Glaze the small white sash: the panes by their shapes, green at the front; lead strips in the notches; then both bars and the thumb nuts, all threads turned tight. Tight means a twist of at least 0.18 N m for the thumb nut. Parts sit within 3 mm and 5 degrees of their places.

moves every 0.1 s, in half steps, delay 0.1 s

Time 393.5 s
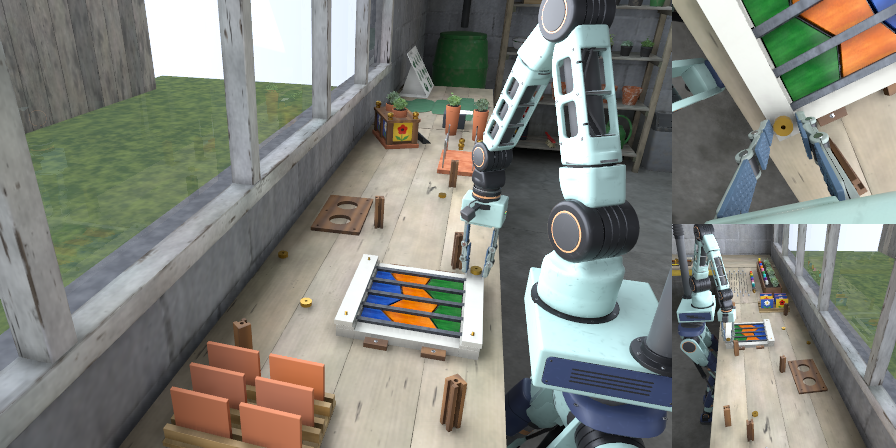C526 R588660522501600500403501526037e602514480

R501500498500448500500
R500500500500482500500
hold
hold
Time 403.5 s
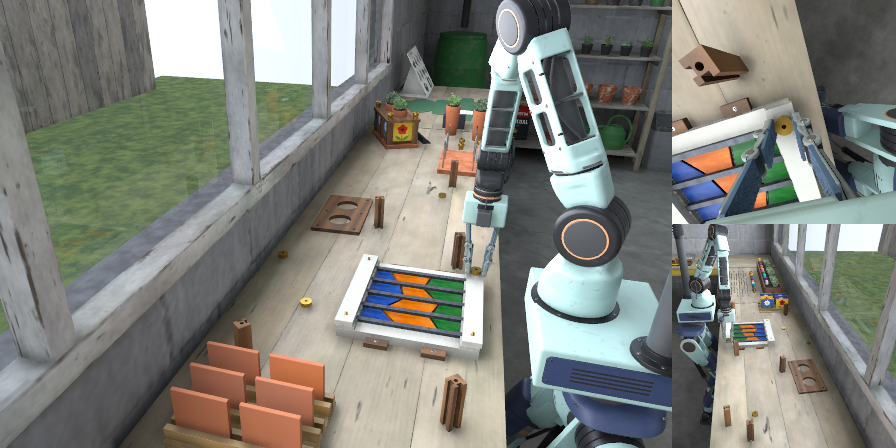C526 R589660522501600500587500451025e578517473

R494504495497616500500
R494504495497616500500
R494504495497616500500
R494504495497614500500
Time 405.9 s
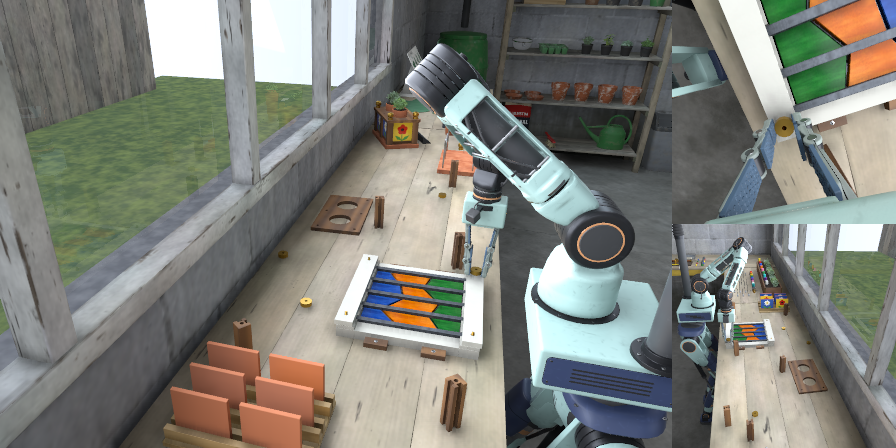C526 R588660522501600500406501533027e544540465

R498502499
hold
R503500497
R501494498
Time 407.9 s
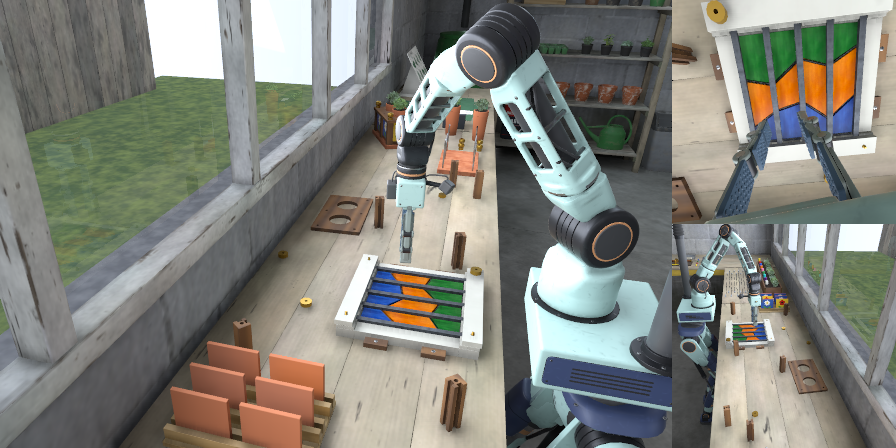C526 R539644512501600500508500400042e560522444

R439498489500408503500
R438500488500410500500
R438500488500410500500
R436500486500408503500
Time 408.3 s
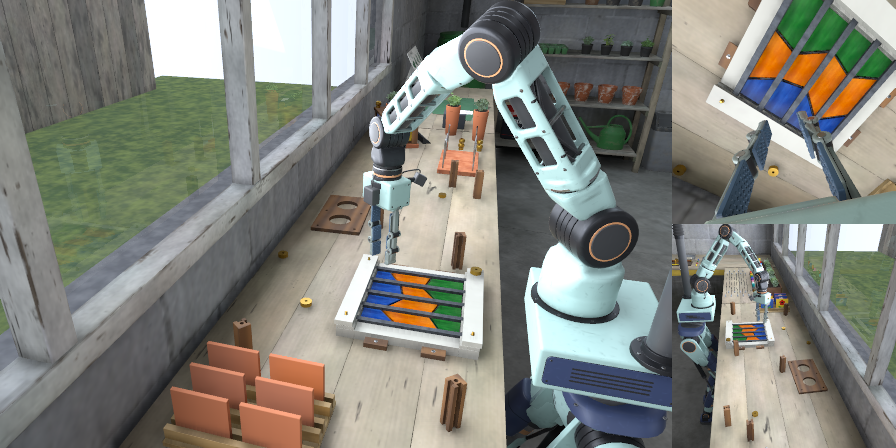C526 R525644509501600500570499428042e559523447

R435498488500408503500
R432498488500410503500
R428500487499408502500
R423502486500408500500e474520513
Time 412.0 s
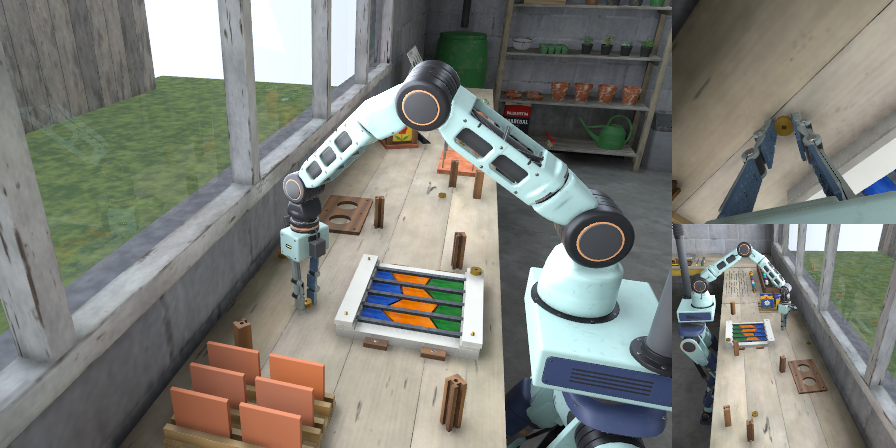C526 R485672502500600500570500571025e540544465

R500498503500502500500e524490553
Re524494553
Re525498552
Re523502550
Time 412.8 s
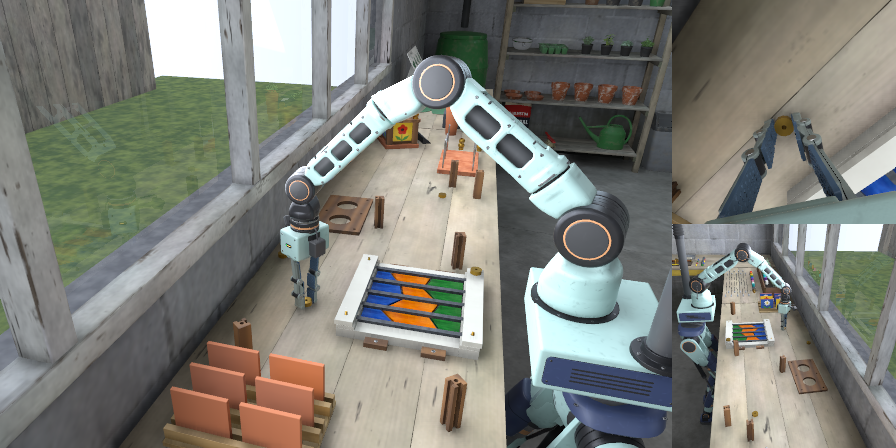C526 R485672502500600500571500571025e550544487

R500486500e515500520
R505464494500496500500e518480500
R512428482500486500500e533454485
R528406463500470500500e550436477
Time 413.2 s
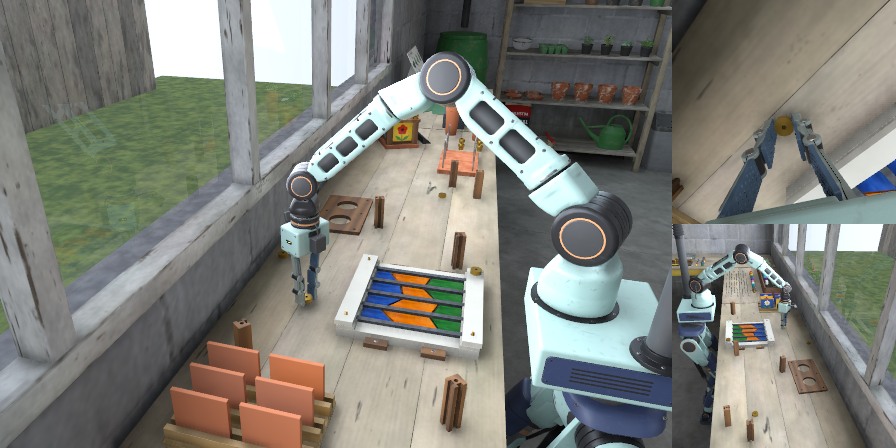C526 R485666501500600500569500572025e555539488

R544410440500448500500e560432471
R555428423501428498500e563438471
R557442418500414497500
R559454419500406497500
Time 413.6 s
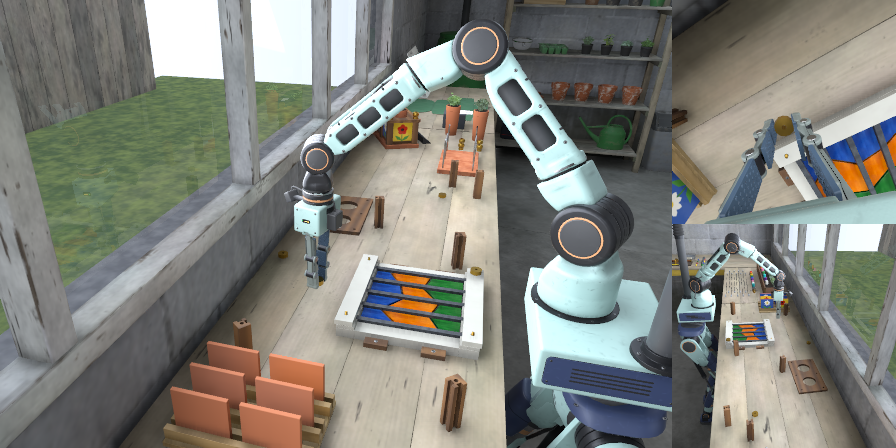C526 R495648487499600501532500595025e569525481

R554468425500404497500
R551476428500402497500
R547484433500404497500e535482492
R545490436500406497500e531486497
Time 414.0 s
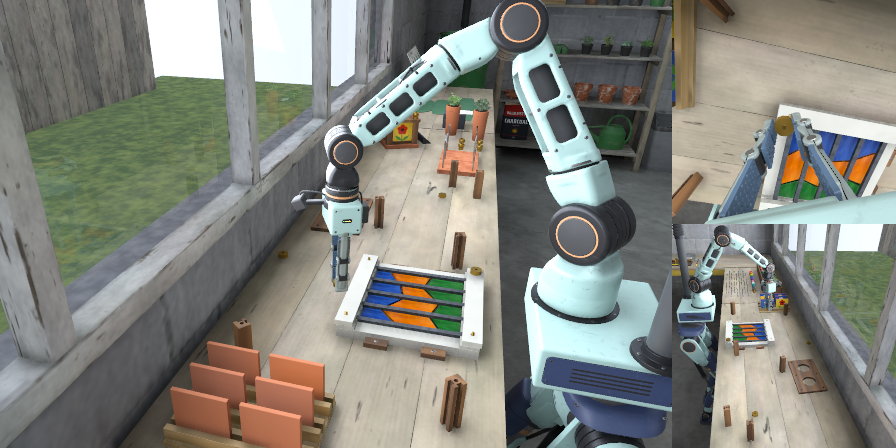C526 R506641471499600501462499592025e579518477

R544492437500404497500e528488497
R544492437500404497500
R544492440500404497500
R543494442500406497500
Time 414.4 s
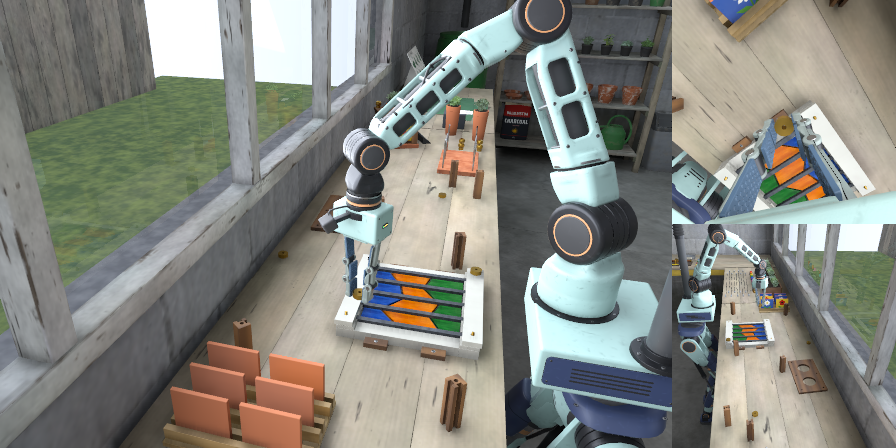C526 R516639458499600501410499545025e585516475

R543494442500406497500e518498510
R540492442500406497500
R540492442498404499500
R541492441498404499500
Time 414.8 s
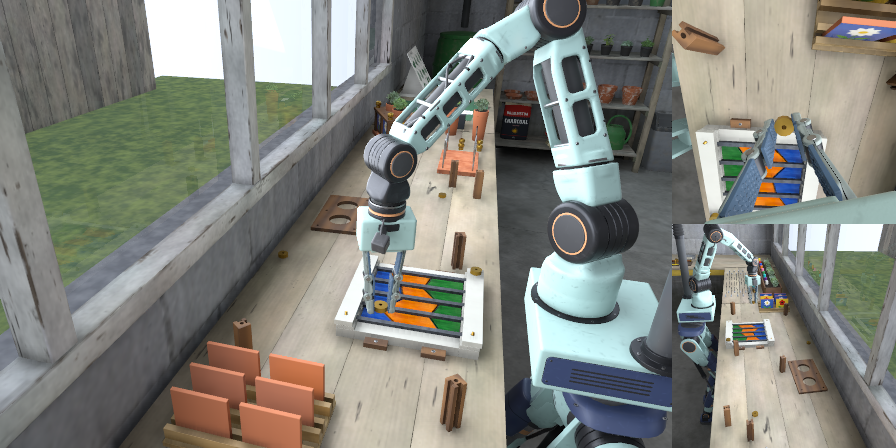C526 R525637445500600501403500475025e589515477

R544492440500406497500
R544492440500406497500
R544492437500404497500
R545492436500406497500
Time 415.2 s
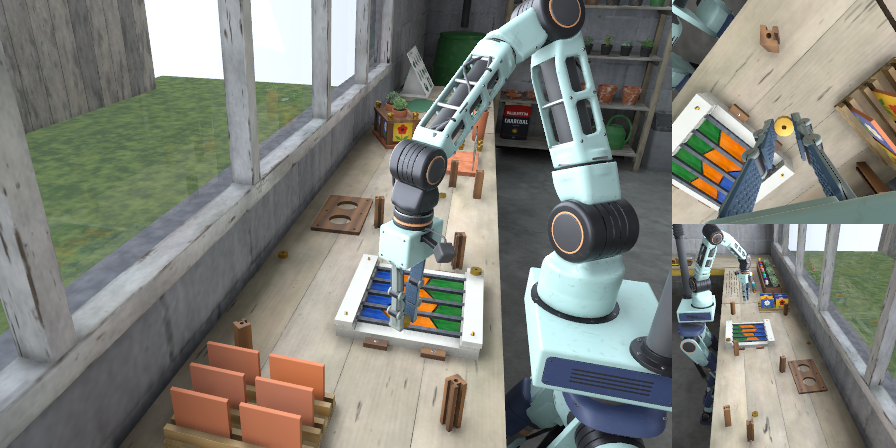C526 R534635432499600501444500417025e588518483

R549490431500406497500
R550490427498406499500
R553490422498406499500
R556490419500410497500
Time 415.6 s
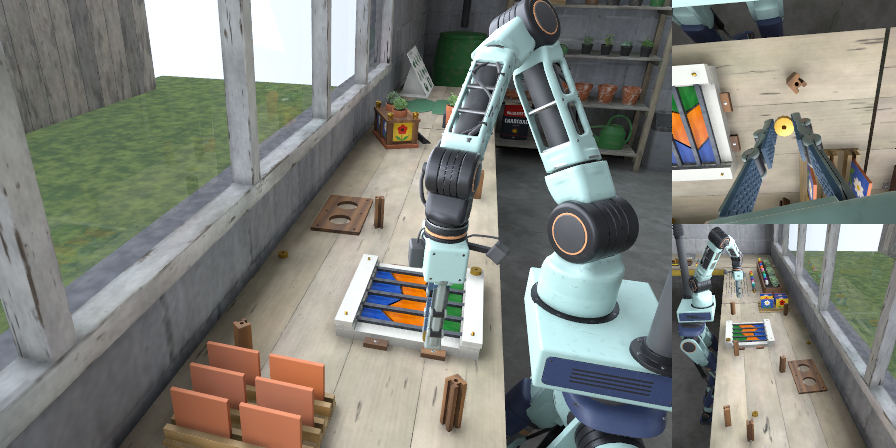C526 R545633417499600501512501401025e578523486

R556490419500420497500
R549492431500436497500
R536494450498458499500
R520498470498478499500
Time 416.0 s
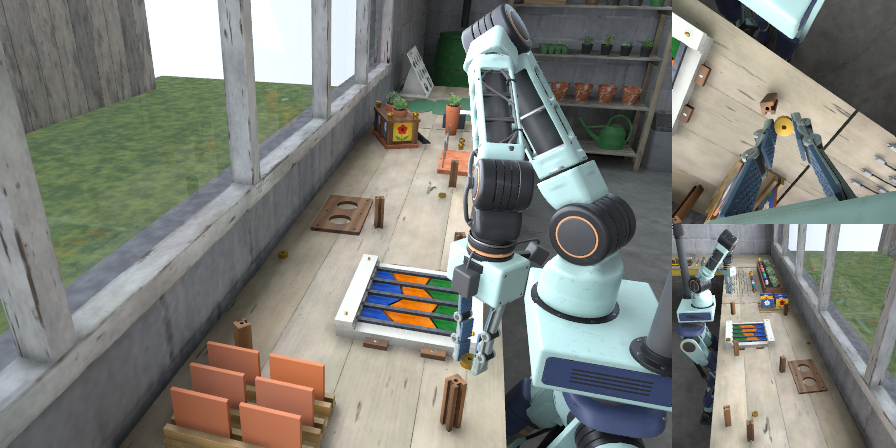C526 R556631401499600501562501422025e567525479

hold
R501500498
hold
hold
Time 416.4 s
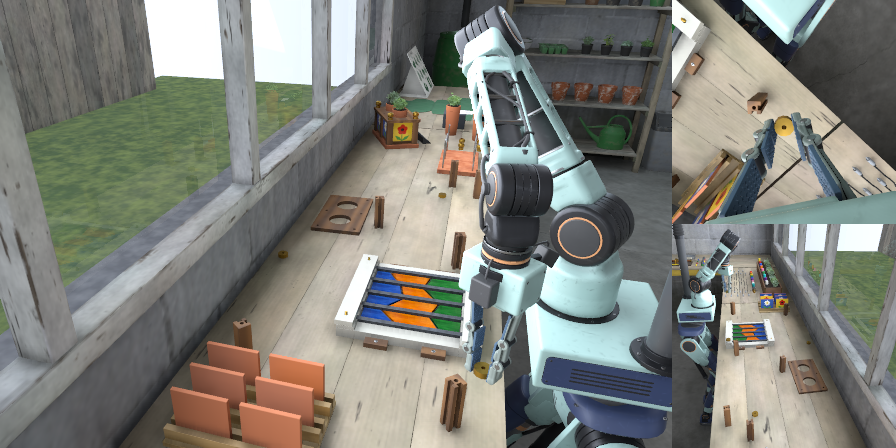C526 R558631398500600500567500426025e566526478

R500500500500500500500
B500497500
B500492500
R499498502 B500487500
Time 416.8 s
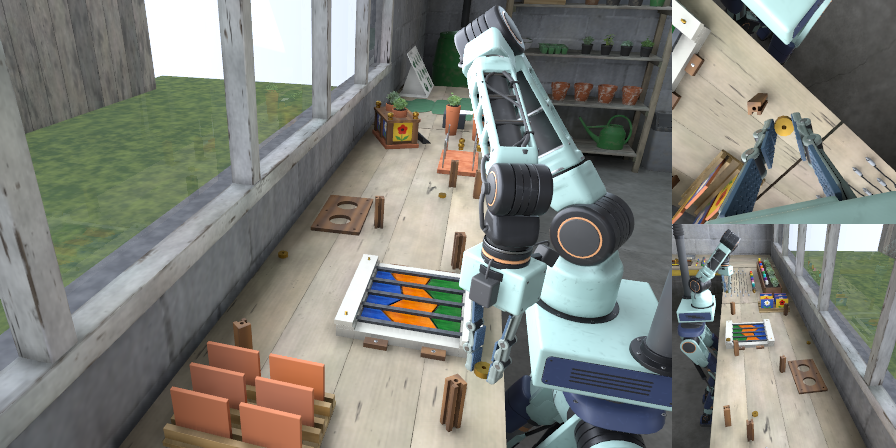C526 R559631400500600500567500426025e566526480

B500483500
B500479500
B500476500
B500473500
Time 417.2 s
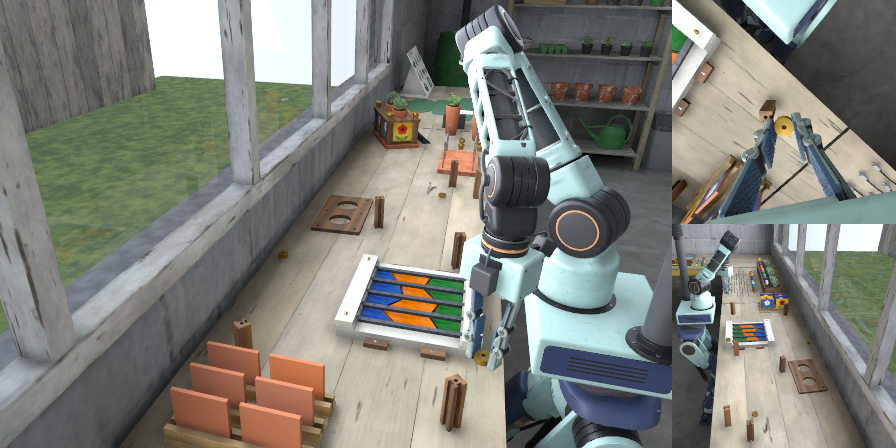C526 R561631408500600500567500426025e568526488

B500470500
B500467499
B500464499
B500463500
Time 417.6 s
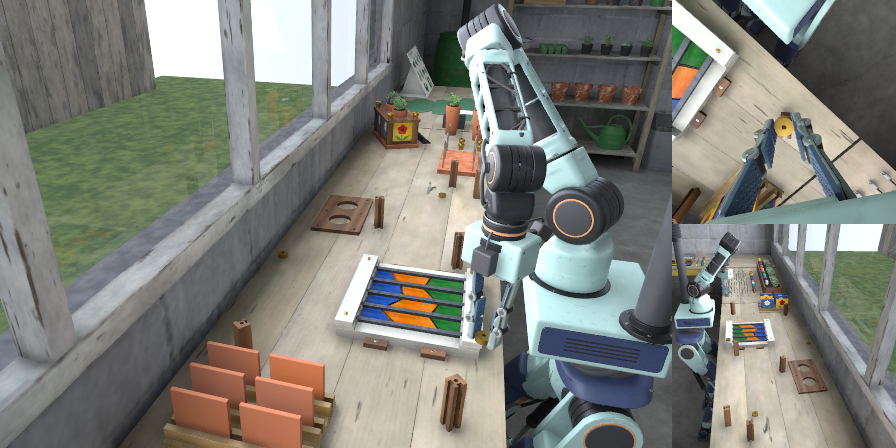C526 R564631422500600500567500426025e572526502

B500463500
B500463500
B500463500
B500463500
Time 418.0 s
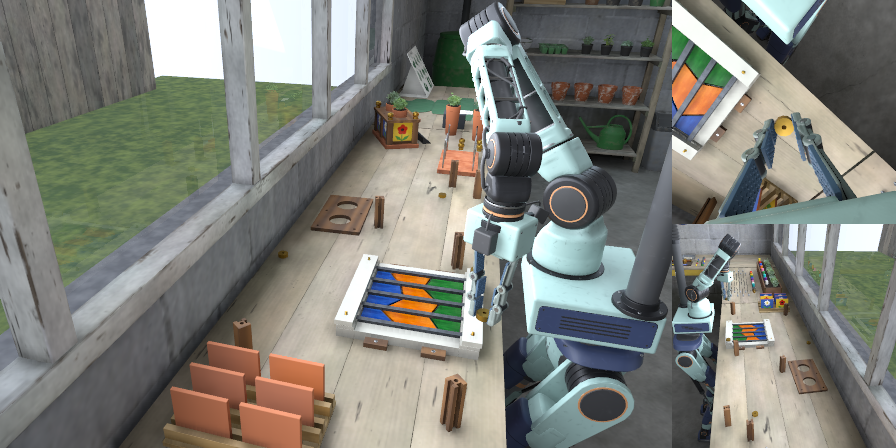C526 R568631438500600500567500426025e576526518

B500464500
B500465500
B500468499
B500470499
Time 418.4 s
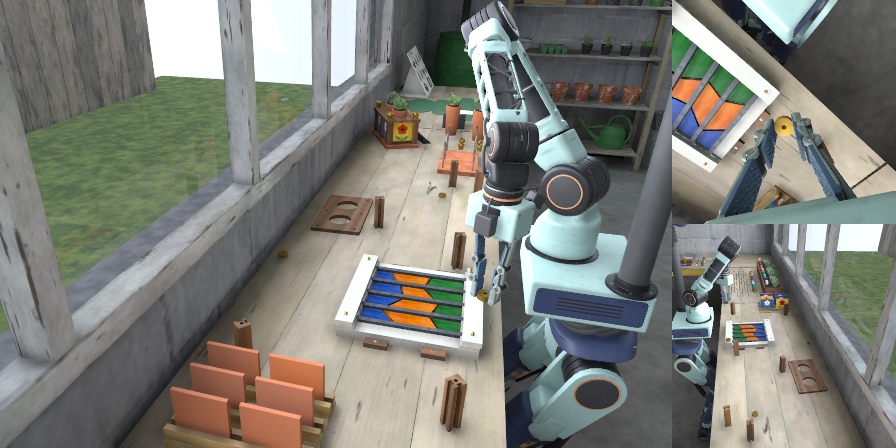C526 R572631452500600500567500425025e580526532

B500473500
B500476500
B500480500
B500484500
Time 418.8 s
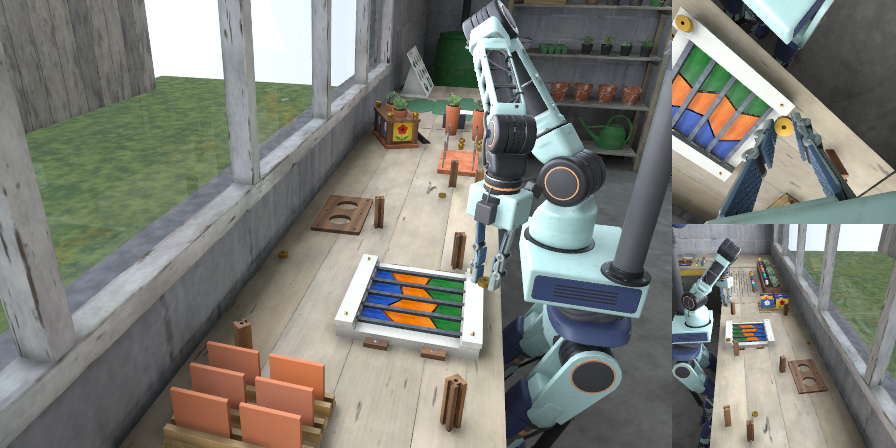C526 R575631463500600500567500425025e583526543

B500488500
B500492500
hold
hold
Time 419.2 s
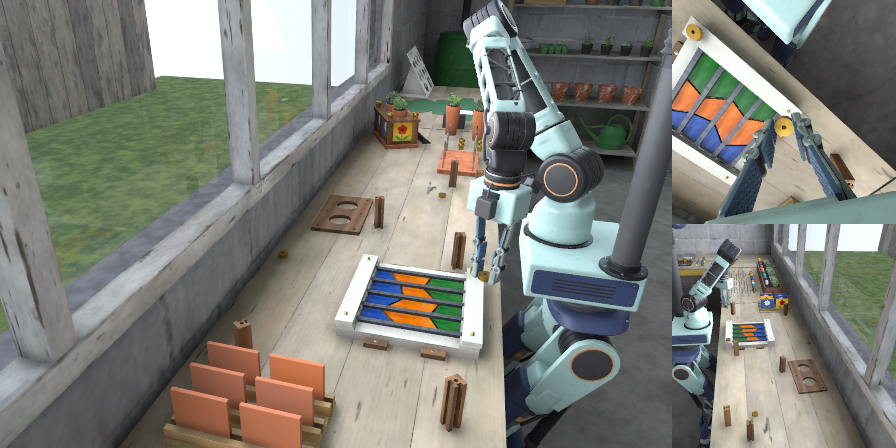C526 R576631466500600500567500425025e584526546

hold
R501514498
R501534498
R501556493
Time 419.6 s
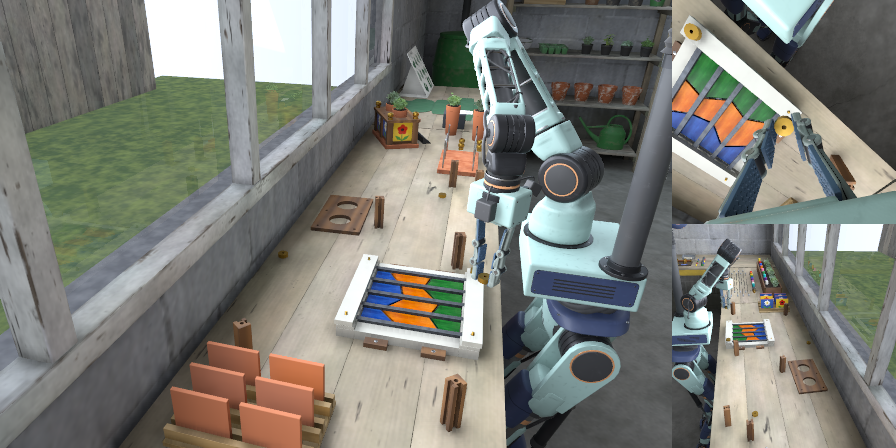C526 R576634466500600500567500425025e583526544

R503572490
R502580491
R501576496
R501556498
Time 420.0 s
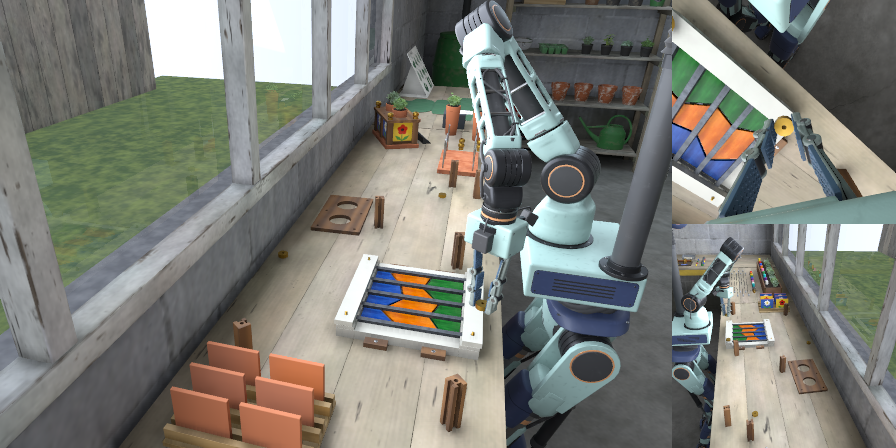C526 R577651464500600501567500425025e576527533

R500532500
hold
R500502500
hold
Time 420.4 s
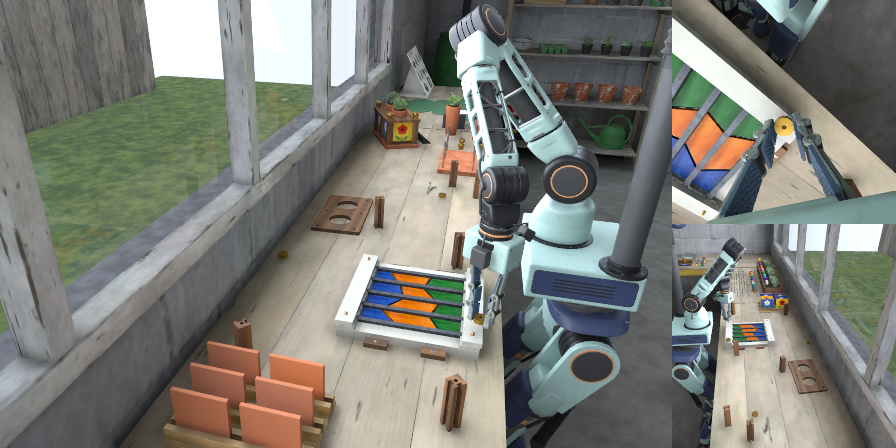C526 R577655464500600500567500425025e574527530

hold
R495506496
R489514491
R485520487
R483520486
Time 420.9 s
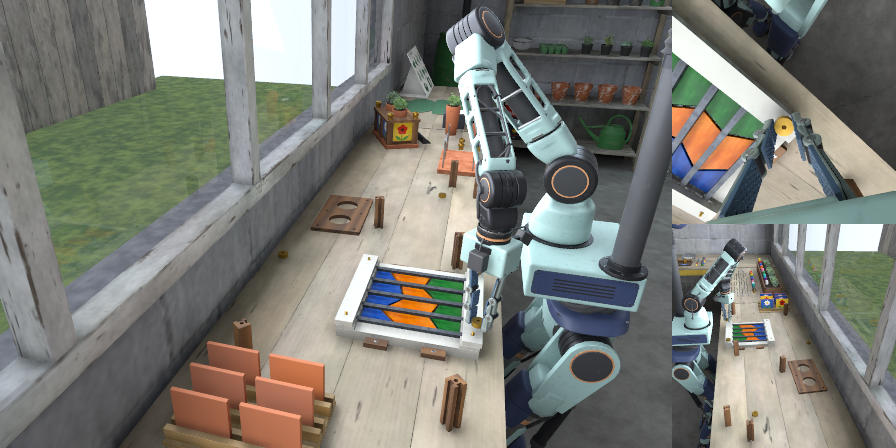C526 R575658463500600501567500425025e571529528

R489516491
R497512497499504502500
R498510499499524502500
R498510499500550500500
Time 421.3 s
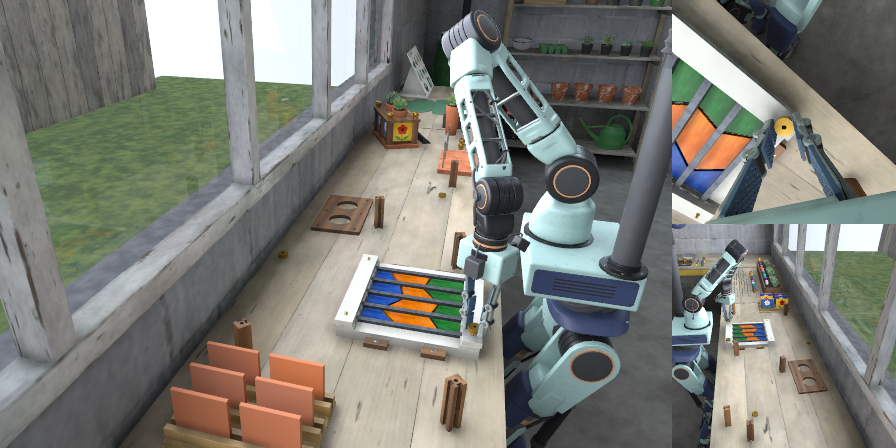C526 R573659462499600500561501421025e570530526

R498510499498580499500
R501504498499604502500
R501504498499616502500
R501504498499618502500
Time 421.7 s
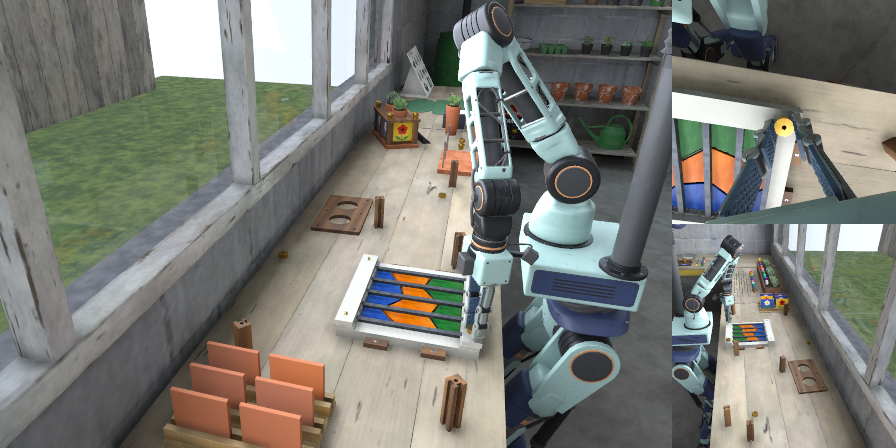C526 R573660462500600501495501400025e576524519

R501504498499616502500
R503504500499616502500
R503504500499616502500
R503504500499616502500
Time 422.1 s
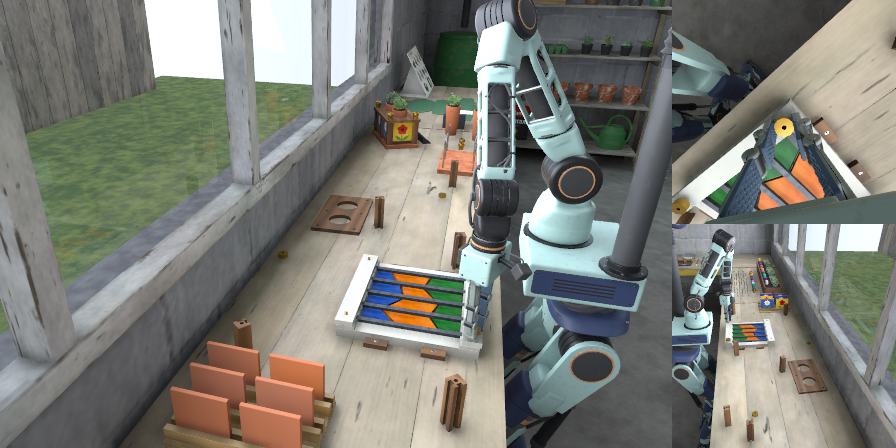C526 R573660462500600500421501439025e584519511

R503504500499618502500
R504504498499618502500
R504502498499618502500
R504502498499616502500
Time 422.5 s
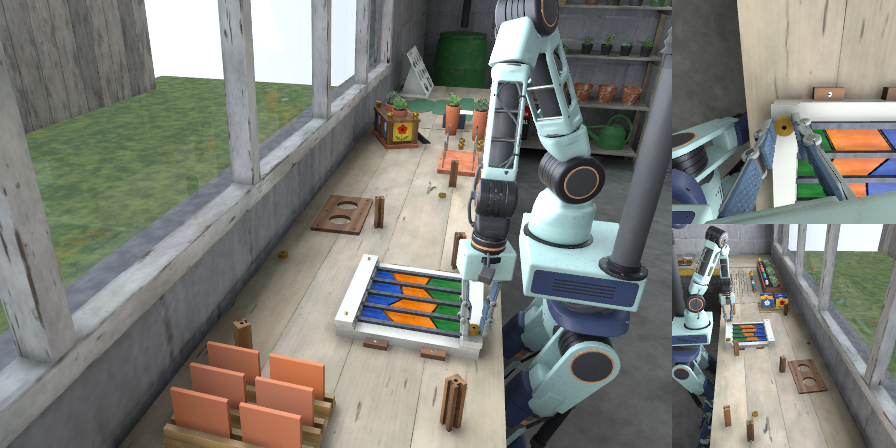C526 R573660462500600501402500521025e591516504

R504502498499616502500
R504502498497616500500
R504502498497618500500
R505502497499618502500
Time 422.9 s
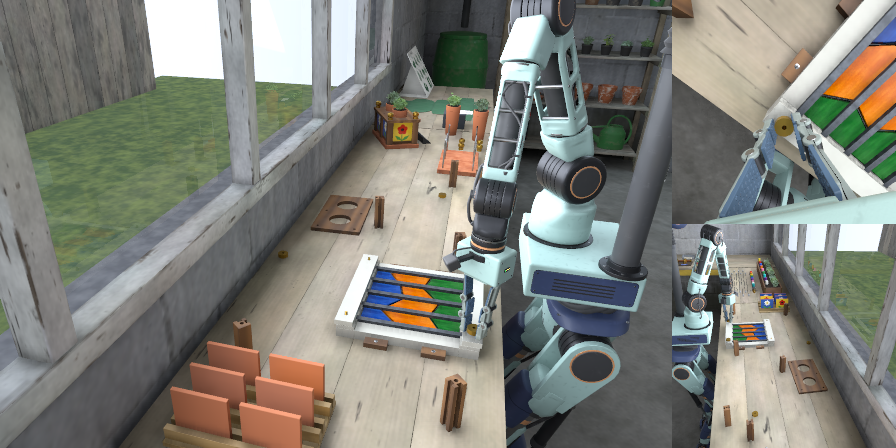C526 R572660462500600501452499588025e596514499

R505502497500616500500
R505502497497616500500
R505502497497616500500
R507502495497618500500
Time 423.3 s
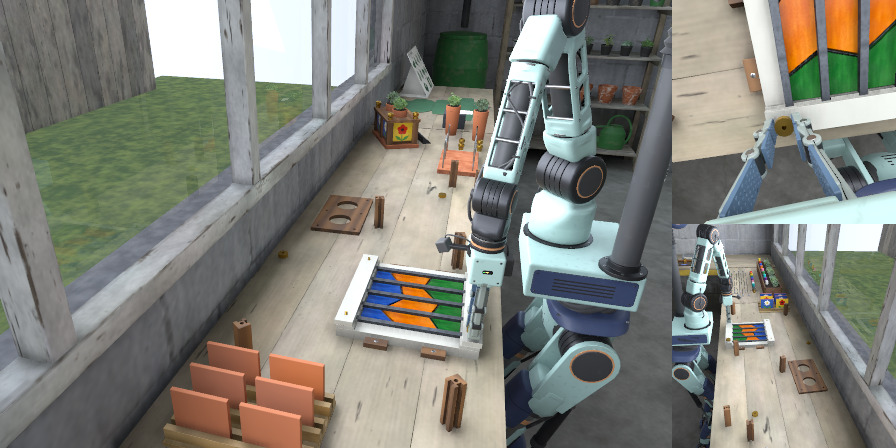C526 R572660462500600501536499593025e600513495

R507502495497618500500
R507502495497618500500
R507502495497616500500
R507502495497616500500
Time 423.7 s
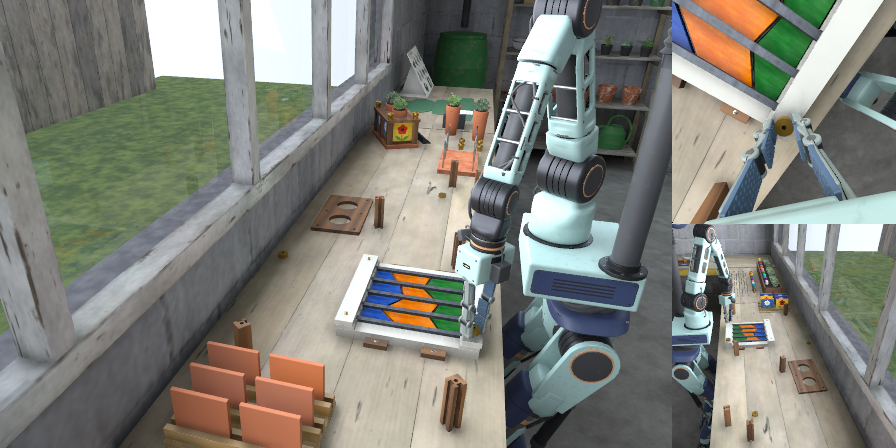C526 R572661462500600501595500533025e603513491

R507502495497616500500
R508502494498616499500
R508502494500608500500
R508502494500592500500
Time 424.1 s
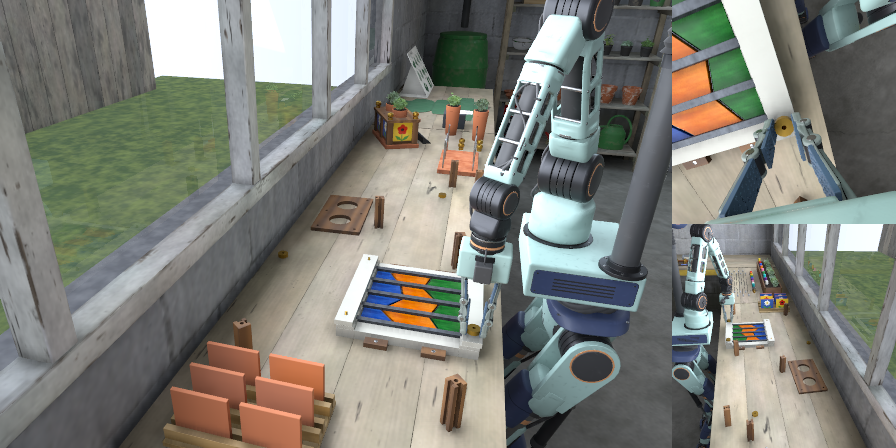C526 R572661462500600501588501452025e606513488

R508502494498556499500e513500487
R508502494498522499500
hold
hold
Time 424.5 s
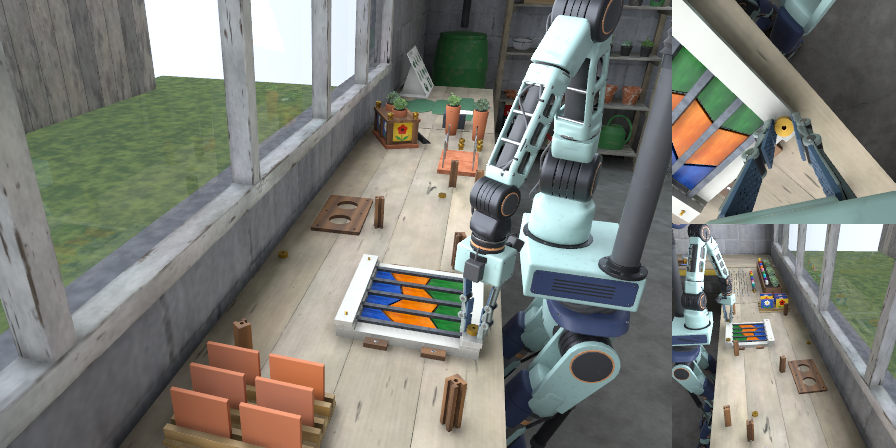C526 R572661462500600501573501432025e608513486

R508502494498476499512e503500497
R508502494498448499500
R507502495498420499500
R501500498498398499500
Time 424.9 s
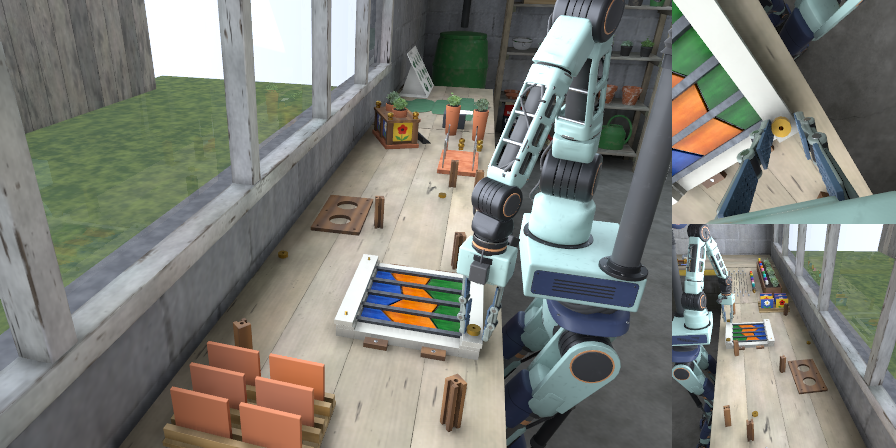C526 R573661461500600501592501461037e608513486

R500498500498388499500
R500500500500388500500
R500500500500388500500
R499500502500384500500
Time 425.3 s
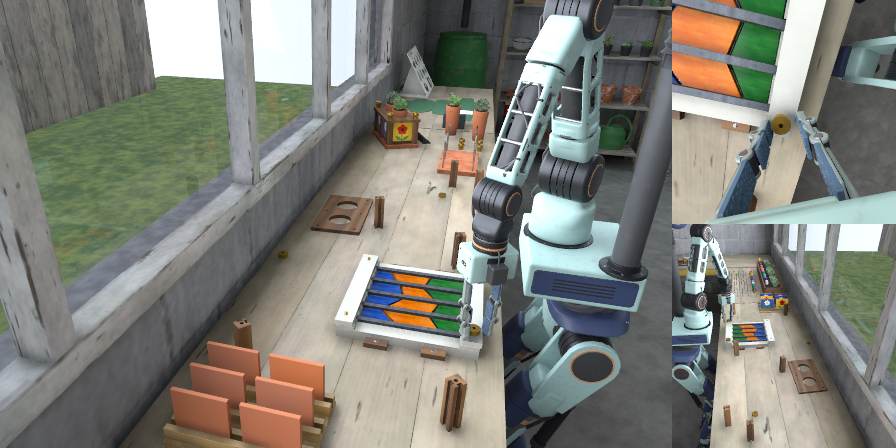C526 R573661461500600501590500543037e604513490

R499500502500386500500
R500500500500388500500
R500500500501388498500
R500500500501386498500
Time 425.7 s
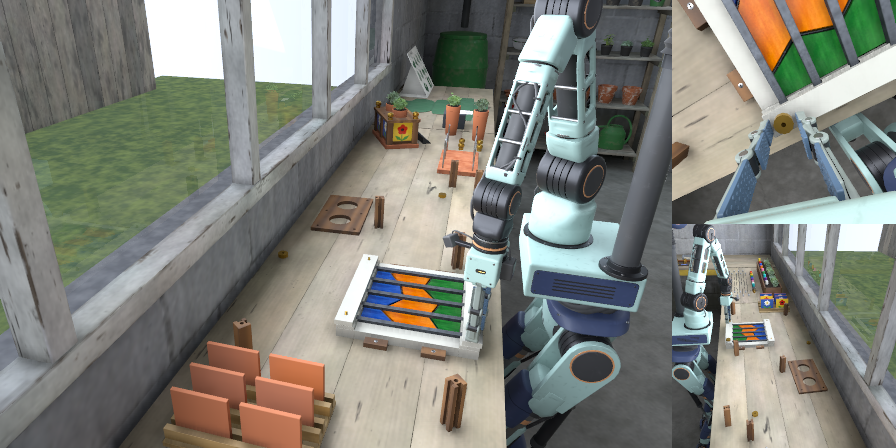C526 R573661462500600501527499596037e601513493

R500500500500386500500
R500500500500386500500
R499500502500388500500
R499500502501386498500
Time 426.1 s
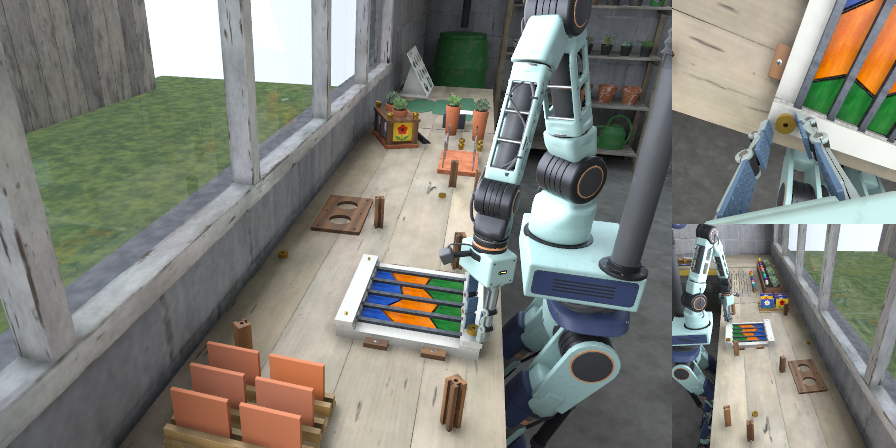C526 R573661461500600500446500584037e598514497

R500502500501386498500
R500500500500388500500
R500500500500388500500e475506524
R499500502501386498500
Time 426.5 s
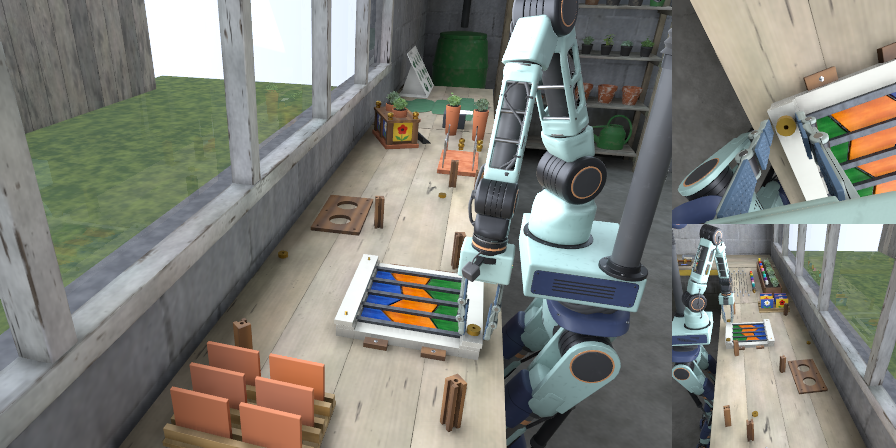C526 R573661462500600500401500514037e594515502

R497500500501388498500
R500500500500388500500
R500500500500386500500
R500502500500386500500
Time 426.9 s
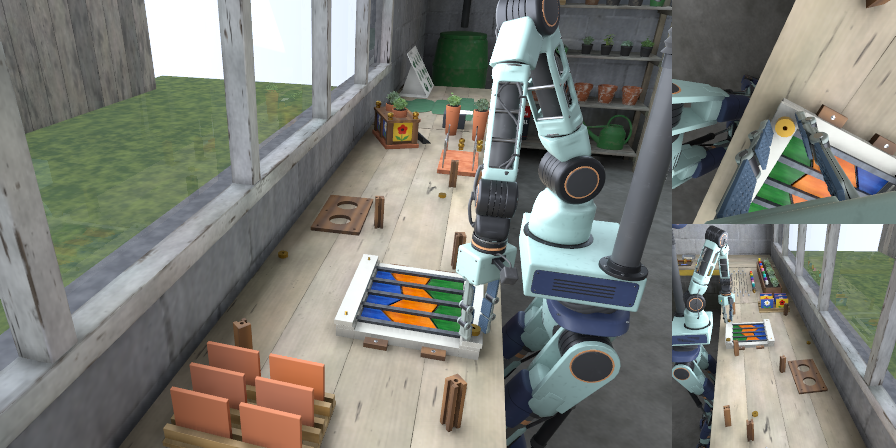C526 R573661462500600500424500435037e588516507

R500502500501386498500
R500500500503388500500
R499500502500388500500
R500500500500388500500
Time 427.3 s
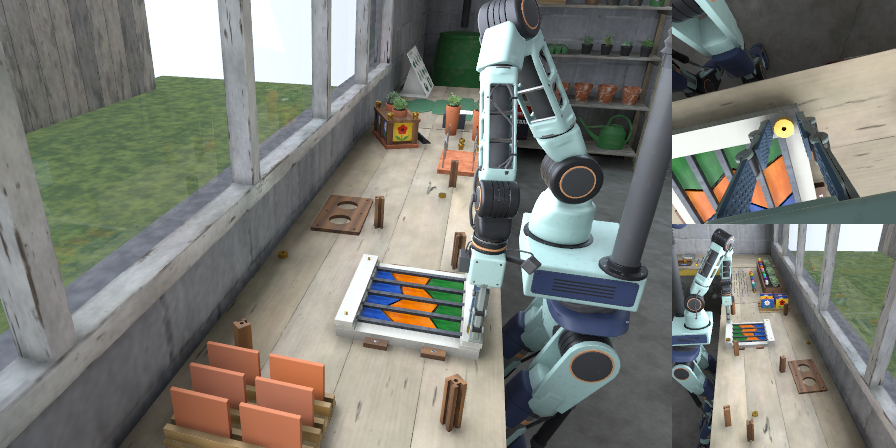C526 R573661461500600501499501400037e581520513

R500500500501386498500
R500500500501386498500e457534540
R499502502501386498500
R499500502500388500500e454546547
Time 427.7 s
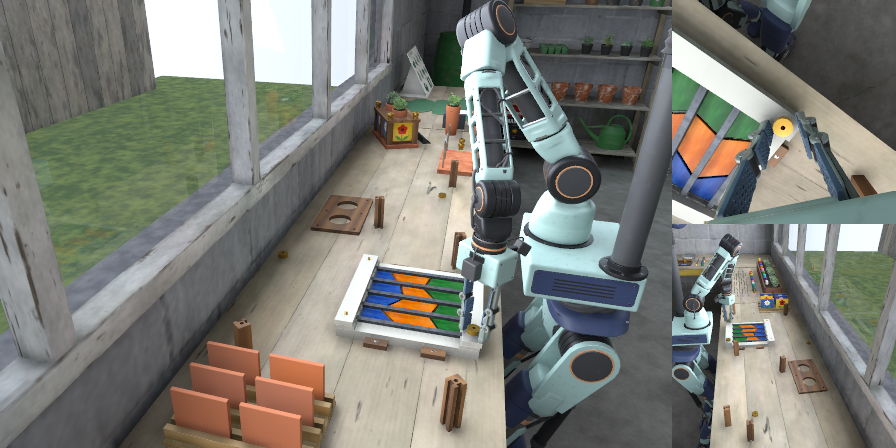C526 R573661462500600501575500434037e573527522

R498500499500398500500
R500500500501410498500
R500500500500446500500
R500500500500482500500
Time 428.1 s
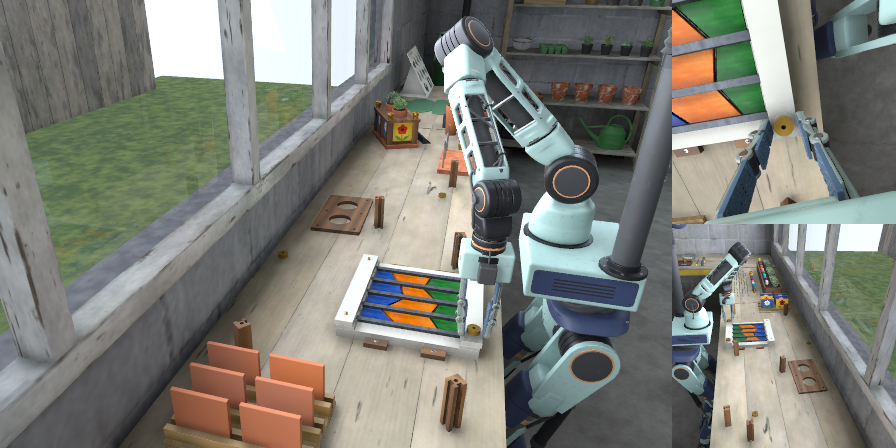C526 R573661462500600500600500490037e566534528

hold
hold
R500500500500524500481
R501500498500552500500
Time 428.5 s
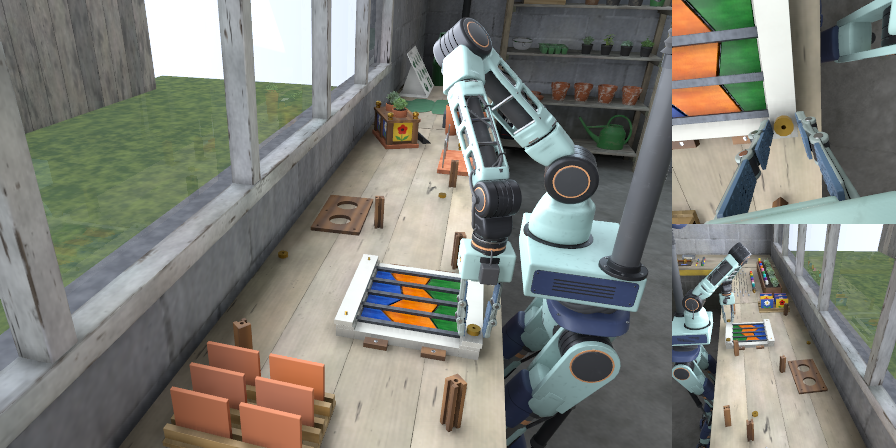C526 R573661462500600500599500485035e566533528

R501500498499580502500
R503500500499602502500
R503500500499612502500
R503500500500612500500
